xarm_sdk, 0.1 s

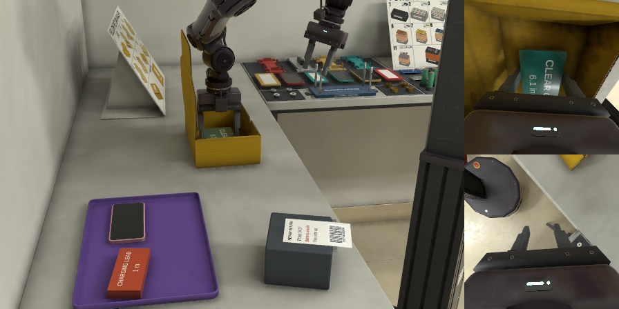R 355 -256 159, 15 27 -95, 98 4 17, 49. L 478 48 28, 0 0 -100, -72 -70 0, 82. Base. Camera -322 1165 594, 51 -75 -42, -83 -56 0
right.set_servo_cartesian([354.7, -255.7, 159.2, 169.9, -15.2, 95.1])
right.set_gripper_position(382)
left.set_servo_cartesian([478.2, 48.5, 28.3, 179.9, 0.2, -45.9])
left.set_gripper_position(631)
base.move(0.0, 0.0, 0.0)

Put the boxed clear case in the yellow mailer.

right.set_servo_cartesian([354.5, -255.8, 159.1, 169.9, -15.1, 95.1])
left.set_servo_cartesian([478.3, 48.4, 16.5, 180.0, 0.0, -45.9])
left.set_gripper_position(522)
base.move(0.1, -0.2, 0.0)
